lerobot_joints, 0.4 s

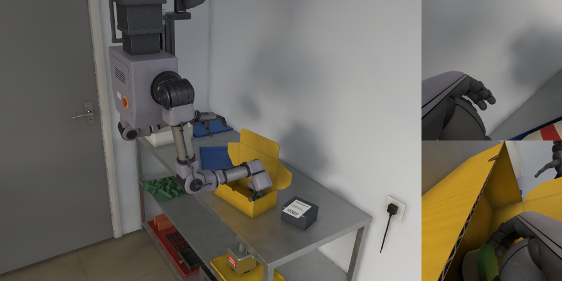R joints 3 2 88 49 -66 -113, 485 -161 888, 55 8 -83, -3 100 7, 55, tips 14 12 124, 24 84 126, 5 79 124, -12 43 56, -28 40 51. L joints -8 15 110 26 -35 -11, 519 301 1035, 49 -10 -87, -85 18 -50, 78, tips 15 1 124, 25 -92 126, 5 -93 125, -15 -93 122, -38 -93 107. Torso joints 643. Base. Camera -463 -1350 1876, 45 79 -43, 87 -49 2
{"right_j1.pos": 2.5, "right_j2.pos": 2.3, "right_j3.pos": 88.2, "right_j4.pos": 48.9, "right_j5.pos": -66.0, "right_j6.pos": -112.5, "right_grip.pos": 57, "right_thumb_x.pos": 14.4, "right_thumb_y.pos": 11.6, "right_thumb_z.pos": 124.3, "right_index_x.pos": 23.8, "right_index_y.pos": 83.9, "right_index_z.pos": 125.7, "right_middle_x.pos": 5.0, "right_middle_y.pos": 79.1, "right_middle_z.pos": 124.0, "right_ring_x.pos": -11.8, "right_ring_y.pos": 43.5, "right_ring_z.pos": 55.6, "right_little_x.pos": -27.8, "right_little_y.pos": 40.3, "right_little_z.pos": 51.2, "left_j1.pos": -8.3, "left_j2.pos": 15.2, "left_j3.pos": 110.0, "left_j4.pos": 26.0, "left_j5.pos": -34.6, "left_j6.pos": -11.4, "left_grip.pos": 81, "left_thumb_x.pos": 15.3, "left_thumb_y.pos": 0.8, "left_thumb_z.pos": 124.4, "left_index_x.pos": 24.6, "left_index_y.pos": -91.9, "left_index_z.pos": 125.7, "left_middle_x.pos": 5.0, "left_middle_y.pos": -92.6, "left_middle_z.pos": 125.2, "left_ring_x.pos": -14.9, "left_ring_y.pos": -92.9, "left_ring_z.pos": 121.7, "left_little_x.pos": -37.8, "left_little_y.pos": -93.3, "left_little_z.pos": 107.4, "t1.pos": 643.4, "forward.pos": 0.0, "left.pos": 0.0, "turn_left.pos": 0.0}

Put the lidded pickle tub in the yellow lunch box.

{"right_j1.pos": 0.2, "right_j2.pos": 2.4, "right_j3.pos": 97.7, "right_j4.pos": 46.5, "right_j5.pos": -71.1, "right_j6.pos": -106.5, "right_grip.pos": 74, "right_thumb_x.pos": 14.3, "right_thumb_y.pos": 5.5, "right_thumb_z.pos": 124.3, "right_index_x.pos": 24.9, "right_index_y.pos": 91.6, "right_index_z.pos": 125.7, "right_middle_x.pos": 5.0, "right_middle_y.pos": 90.0, "right_middle_z.pos": 125.3, "right_ring_x.pos": -11.8, "right_ring_y.pos": 42.3, "right_ring_z.pos": 60.9, "right_little_x.pos": -27.7, "right_little_y.pos": 39.2, "right_little_z.pos": 55.4, "left_j1.pos": 1.9, "left_j2.pos": 5.8, "left_j3.pos": 101.7, "left_j4.pos": 22.0, "left_j5.pos": -53.8, "left_j6.pos": -21.1, "left_grip.pos": 72, "left_thumb_x.pos": 15.3, "left_thumb_y.pos": -4.8, "left_thumb_z.pos": 124.4, "left_index_x.pos": 24.6, "left_index_y.pos": -89.1, "left_index_z.pos": 125.4, "left_middle_x.pos": 5.0, "left_middle_y.pos": -90.2, "left_middle_z.pos": 125.2, "left_ring_x.pos": -14.9, "left_ring_y.pos": -90.3, "left_ring_z.pos": 121.7, "left_little_x.pos": -37.4, "left_little_y.pos": -89.9, "left_little_z.pos": 108.2, "t1.pos": 643.4, "forward.pos": 0.0, "left.pos": 0.1, "turn_left.pos": 0.0}
